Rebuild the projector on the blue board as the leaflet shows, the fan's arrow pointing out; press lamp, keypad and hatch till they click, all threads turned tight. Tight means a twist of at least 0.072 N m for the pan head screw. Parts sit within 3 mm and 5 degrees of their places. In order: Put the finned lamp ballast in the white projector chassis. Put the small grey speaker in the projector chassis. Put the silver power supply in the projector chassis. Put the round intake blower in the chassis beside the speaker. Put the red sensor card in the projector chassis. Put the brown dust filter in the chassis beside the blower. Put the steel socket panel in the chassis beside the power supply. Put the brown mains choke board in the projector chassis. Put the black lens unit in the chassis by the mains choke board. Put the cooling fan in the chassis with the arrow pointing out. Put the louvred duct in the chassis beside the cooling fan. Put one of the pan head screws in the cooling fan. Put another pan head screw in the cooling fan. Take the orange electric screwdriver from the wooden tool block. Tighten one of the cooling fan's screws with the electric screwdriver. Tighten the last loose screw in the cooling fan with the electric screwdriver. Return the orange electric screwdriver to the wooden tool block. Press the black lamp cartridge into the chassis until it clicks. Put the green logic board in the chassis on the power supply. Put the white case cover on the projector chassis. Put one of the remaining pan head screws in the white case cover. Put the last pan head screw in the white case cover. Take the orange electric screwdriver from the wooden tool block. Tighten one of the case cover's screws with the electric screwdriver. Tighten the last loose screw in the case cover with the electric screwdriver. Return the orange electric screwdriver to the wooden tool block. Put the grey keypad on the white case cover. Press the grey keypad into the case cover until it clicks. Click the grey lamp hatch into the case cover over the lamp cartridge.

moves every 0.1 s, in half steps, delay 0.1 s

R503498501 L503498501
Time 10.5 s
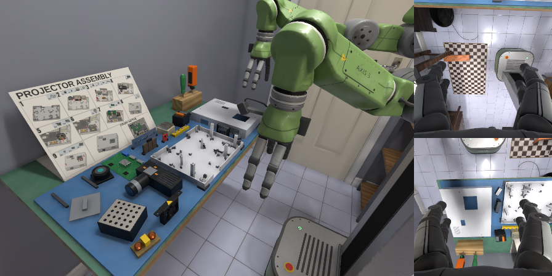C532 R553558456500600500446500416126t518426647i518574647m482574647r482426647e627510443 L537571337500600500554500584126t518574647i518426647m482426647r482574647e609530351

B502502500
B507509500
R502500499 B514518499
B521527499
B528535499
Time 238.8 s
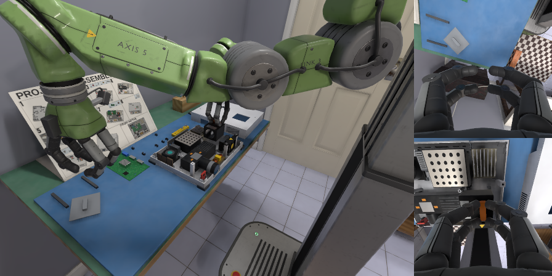C532 R514596431500600500553500585006t519489646i518511646m482511646r482489646e592535425 L444570329500600500596500471016t518516631i518484631m482484630r482516630e519521338

R503512501e500506500
hold
hold
R503498501
hold
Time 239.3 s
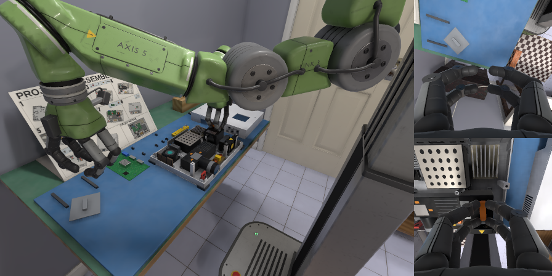C532 R515598431500600500553500585006t519489646i518511646m482511646r482489646e592536425 L444570329500600500596500471016t518516631i518484631m482484630r482516630e519521338

R504500499
R506502498501502502500
R506508498499502503500
R506516498499502503500
R506522498
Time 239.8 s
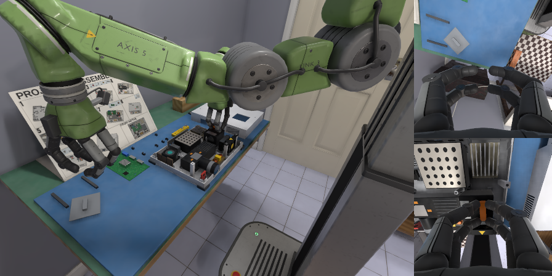C532 R515600431499600500554501584006t519489646i518511646m482511646r482489646e593537425 L444570329500600500596500471016t518516631i518484631m482484630r482516630e519521338

R503522501
R503518501
R503512501
Rt499516492i501477488
hold
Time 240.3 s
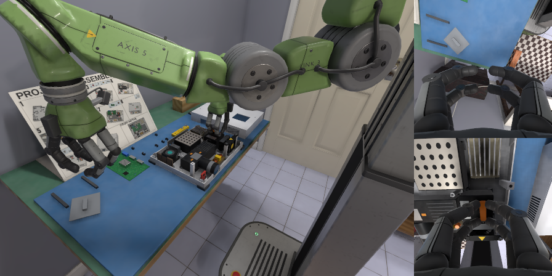C532 R515604431498600500555501584006t519489646i518511646m482511646r482489646e593538425 L444570329500600500596500471016t518516631i518484631m482484630r482516630e519521338

hold
R504508499
R504512499
R504518499
R504524499
R504528499
R504528499
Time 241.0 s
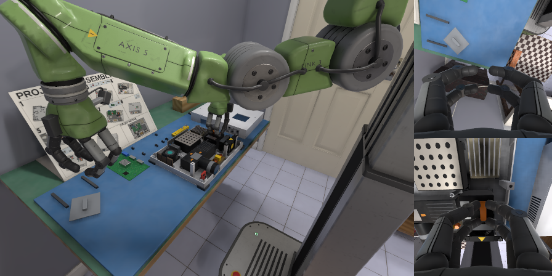C532 R515604431498600500555501584006t518489646i518511646m482511645r482490645e593538425 L445569329500600500596500471016t518516631i518484631m482484630r482516630e519521338

R504522499
R504514499
R504506499
R504498499
R504496499
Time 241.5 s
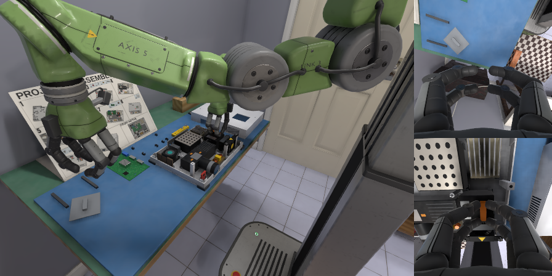C532 R515604431499600500555501584006t518489646i518511646m482511645r482490645e593538425 L444570329501600500596500471016t518516631i518484631m482484630r482516630e519521338

hold
R504496499
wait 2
Rt500511495i500483492m500483492r500517492
Rt500504499i500494498m500494498r500506498
Rt500499500i500501500m500501500r500499500
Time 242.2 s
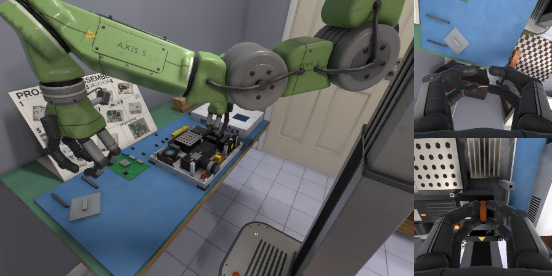C532 R515604431498600500555501584008t518488646i518512646m482512646r482489646e593538425 L444570329500600500596500471016t518516631i518484631m482484630r482516630e519521338

Rt500499500i500501500m500501500r500499500
Rt500499499i500501499m500501499r500499499
Rt500498499i500502499m500502499r500498499
Rt500495500i500505500m500505500r500495500
Rt500495501i500505501m500505501r500494501
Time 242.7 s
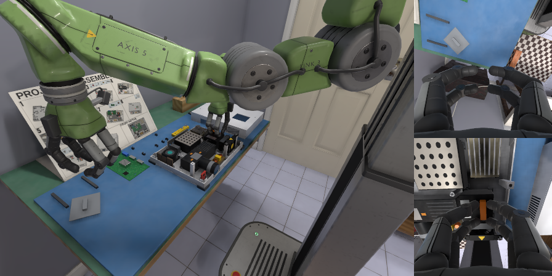C532 R515604431498600500555501584017t518484646i518516646m482516645r482484646e594538425 L444570329500600500596500471016t518516631i518484631m482484630r482516630e519521338

Rt500496501i500504501m500504501
hold
R503498501
R503492501t500499500i500501500r500499500
R503484501
R503466501m500501500
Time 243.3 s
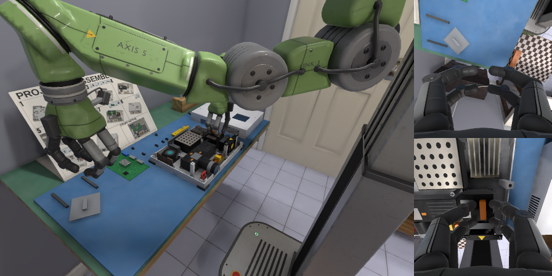C532 R515603431498600500554501584023t518481647i518519646m482519646r482481646e594537425 L444570329500600500596500471016t518516631i518484631m482484630r482516630e519521338

R503450501
R503452501
R503466501
R501482502
hold
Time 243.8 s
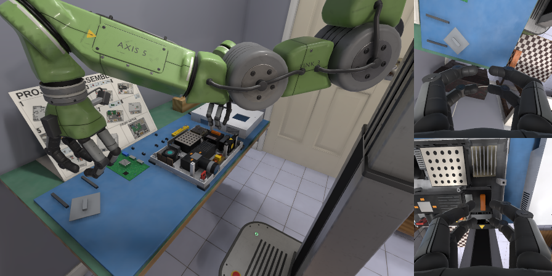C532 R516592431498600500555501584023t518480647i518520646m482520646r482481646e594534425 L444570329500600500596500471016t518516631i518484631m482484630r482516630e519521338

hold
hold
hold
Lt500506506i500494506m500493506r500507506
Lt500521515i500476516m500476516r500524516
Lt500542517i500461517m500461517r500539517
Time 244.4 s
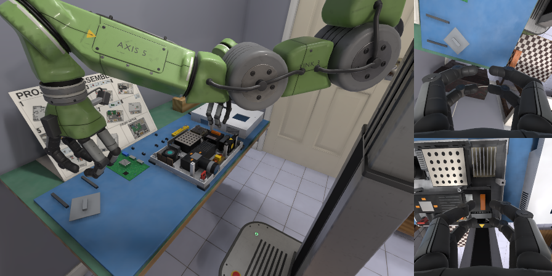C532 R515593431498600500555501584023t518480647i518520646m482520646r482481646e594534425 L444570329500600500596500471032t518524638i518476639m482476638r482524638e519521338

Lt500547509i500455509m500455509r500545509
Lt500534501m500469502
Lt500517497i500480497m500480498r500520498
hold
Li500495499
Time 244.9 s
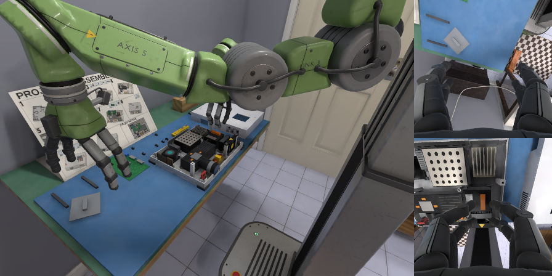C532 R515593431498600500555501584023t518480647i518520646m482520646r482481646e594534425 L444570329500600500596500471126t519573647i518429647m482429647r482571647e519521338

hold
R504498502 L503500501500502500500t500495500i500503500m500502500r500497500
R506494513500504500500 L502508506500510500500t500486500i500509500m500508500r500492500
R510488530500510500500 L499520517500524500500i500512500m500511500r500489500
R517478556500520500500 L496540531502546499500t500491500i500511500m500510500r500490500
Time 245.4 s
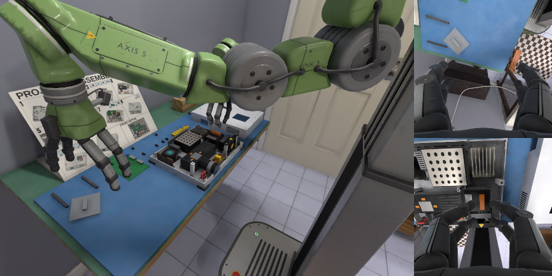C532 R516591434498600500557501582023t518480647i518520646m482520646r482481646e594534426 L444572330501600500593499462110t519562647i518435647m482434647r482566647e519522338

R525470579500528500500 L493556540503564501500t500495500i500511500m500510500r500490500
R528464594500532500500 L492564546503574501500t500496500i500511500m500510500r500490500
R531462602501534497500 L494562549500578500500t500496500i500511500m500510500r500490500
R532462604501536497500 L492552550500578500500t500495500i500511500m500510500r500490500
R532462604502536499500 L492544550502578499500t500493500i500511500m500510500r500490500
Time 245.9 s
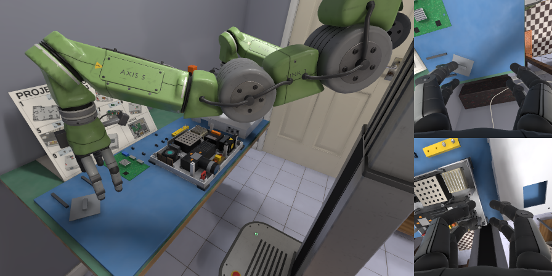C532 R522583456499600500576501565023t518480647i518520646m482520646r482481646e594531429 L442587341503600501556499417088t519555647i518450647m482448647r482552647e516530342

R530460605502536499500 L492540550502580499500t500492500i500511500m500511500r500489500
R532460604501536497500 L492534550502580499500t500492500i500512500m500511500r500489500
R530462597501534497500 L492528550502580499500t500492500i500505500m500511500r500489500
R526466588502532499500 L492524550500580500500t500492500i500505500m500505500r500495500
R520474568502524499500 L492520550500580500500t500491500m500504500r500496500
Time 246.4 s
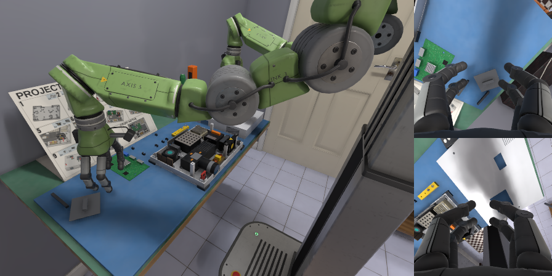C532 R530573482499600500593501537023t518480647i518520646m482520646r482481646e590526437 L439597354505600499484500401062t519543647i518464647m482464647r482536647e512533347

R514482543502514499500 L491516549500578500500t500499500i500504499m500504499r500496499
R508492519 L493514548500578500500t500499500i500505499m500506499r500494499
R505496504500502500500 L494512549500580500500t500496500i500501500m500501500r500499500
L494510549499580498500t500496500i500503500m500503500r500497500
L491508549499580498500t500498500i500498500m500498500r500502500
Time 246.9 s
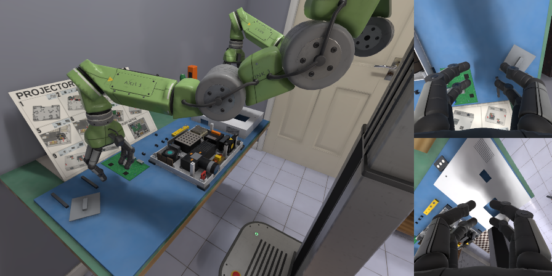C532 R532570490500600500596500527023t518480647i518520646m482520646r482481646e588524440 L436602369504600494417500444050t519535647i518469646m482469647r482531647e508534353

L491506549500580500500t500498500i500498500
L492506550498580501500
R502500499 L492506550498578501500
L494506549498578501500
L495504547498576501500
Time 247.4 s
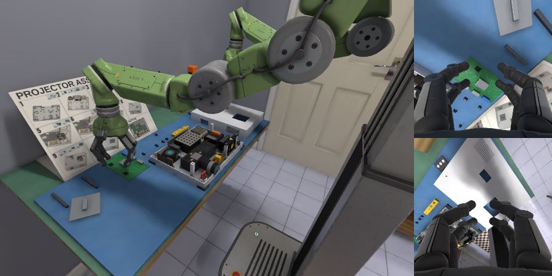C532 R532571490500600500596500528023t518480647i518520646m482520646r482481646e588524440 L433604381500600491400501507050t519533647i518467646m482467647r482533647e505533360

L494502542498572501500
L495500532499554503500
L499502520501534502500
L501500509501516502500
hold
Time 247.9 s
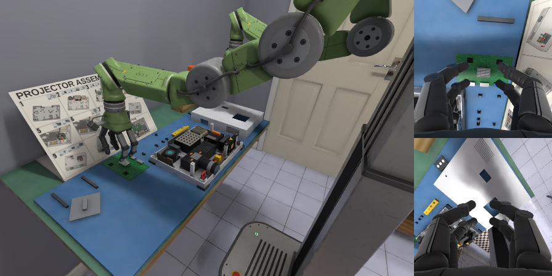C532 R532571490500600500596500528023t518480647i518520646m482520646r482481646e588524440 L431605390495600491416500554050t519533647i518467646m482467647r482533647e505533363

L502498499500500500500
hold
hold
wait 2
L501500497
L499500496
